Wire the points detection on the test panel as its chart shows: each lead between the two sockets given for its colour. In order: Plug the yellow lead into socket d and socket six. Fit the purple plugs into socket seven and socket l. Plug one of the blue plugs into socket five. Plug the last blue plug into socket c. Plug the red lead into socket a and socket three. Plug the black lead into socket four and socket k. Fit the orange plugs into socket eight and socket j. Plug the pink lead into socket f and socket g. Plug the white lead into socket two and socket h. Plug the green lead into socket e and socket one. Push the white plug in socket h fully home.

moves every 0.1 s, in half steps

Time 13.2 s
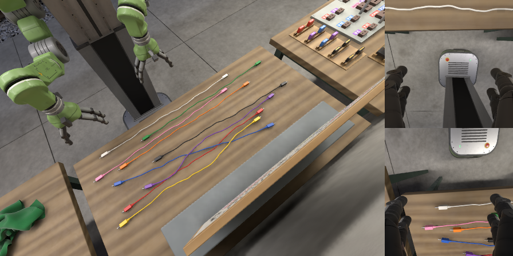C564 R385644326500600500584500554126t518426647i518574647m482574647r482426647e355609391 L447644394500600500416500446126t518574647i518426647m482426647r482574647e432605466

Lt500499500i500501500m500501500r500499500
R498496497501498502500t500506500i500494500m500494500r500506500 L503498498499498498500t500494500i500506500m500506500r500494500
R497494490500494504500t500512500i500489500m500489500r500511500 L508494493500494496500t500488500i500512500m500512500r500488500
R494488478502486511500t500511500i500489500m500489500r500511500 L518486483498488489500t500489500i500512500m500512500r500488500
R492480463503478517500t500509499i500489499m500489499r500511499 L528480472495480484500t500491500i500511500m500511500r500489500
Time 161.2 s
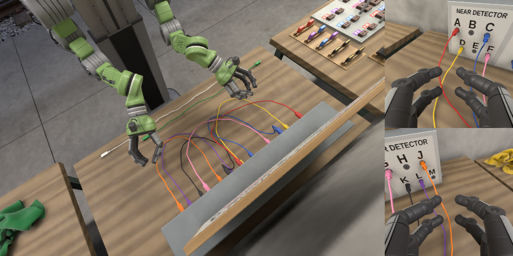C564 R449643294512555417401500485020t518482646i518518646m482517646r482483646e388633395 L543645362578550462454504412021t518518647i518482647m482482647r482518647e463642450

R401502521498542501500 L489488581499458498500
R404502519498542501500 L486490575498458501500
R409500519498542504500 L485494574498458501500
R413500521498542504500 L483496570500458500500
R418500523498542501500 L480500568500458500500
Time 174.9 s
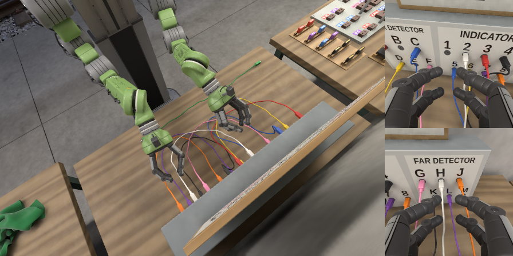C564 R472641282538551423412494452020t518482647i518518646m482518646r482482646e398629383 L530641323558552437427499432020t518518647i518482646m482484645r482516645e469635429

R444504547500530500500 L522506605500472500500m500497501r500503501
R445506541499532498500 L530508606500468500500
R447502540499534498500 L536504604502466499500
R449504539500534500500 L538502603502464499500
R451502538500536500500 L539502602502464499500
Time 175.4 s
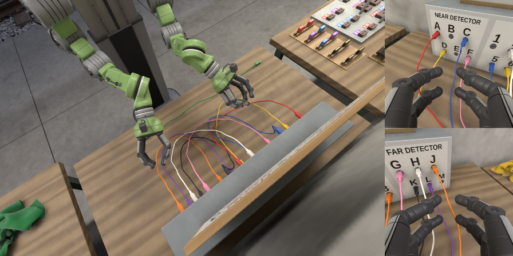C564 R458642292516551415403495478020t518482647i518518646m482518647r482482646e391631393 L539643350573551455448500415020t518518647i518482646m482482646r482518646e465640443

R452502537499536498500 L541502601500464500500
R454502536499538498500 L544502602500462500500
R455502538500538500500 L543502600502460499500
R458500539500538500500 L542502598502460499500
R461500539499540498500 L539500598502460499500
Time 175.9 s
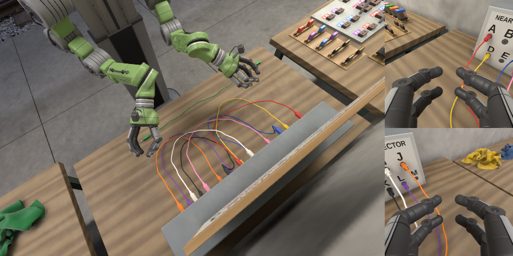C564 R446643301490550414401496510020t518482647i518518646m482518647r482482646e390631397 L550643375584551481478500403020t518518647i518482646m482482646r482518646e464641450

R463500540499540498500 L537500599502460499500
R467502543500540500500 L537500594500460500500
R470502543500540500500 L534502589500460500500
R474504546499540498500 L530504587501460497500
R476506546499540498500 L528508583502460499500
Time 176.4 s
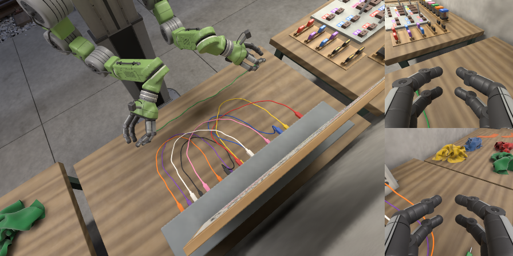C564 R437644312462550422409498542020t518482647i518518646m482518647r482482646e394629397 L558644399586551510511500401020t518518647i518482646m482482646r482518646e464641452

R483512550500540500500 L525512578502460499500
R489518548500540500500 L525516574502460499500
R494526550499540498500 L522526568502460499500
R500534547499540498500 L519534563500460500500
R505546544499538498500 L515544554500462500500
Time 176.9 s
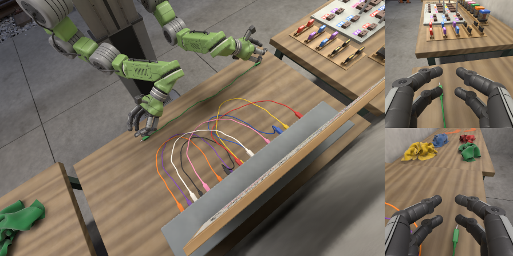C564 R435650325439550439429500571020t518482647i518518646m482518647r482482646e402625395 L564651418577551538545500410020t518518647i518482646m482482646r482518646e468641451

R509554539499534498500 L516550544500466500500
R509548527502526499500 L512546528500476500500
R506536515502516499500 L506534515500484500500
R502518508 L501518506
hold
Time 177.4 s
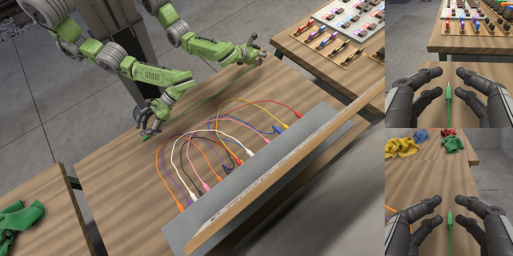C564 R437660330430550449441500581020t518482647i518518646m482518647r482482646e410622392 L567660423570550551558500419020t518518647i518482646m482482646r482518646e472642448

hold
R497498499
R497500499500502500500
hold
hold
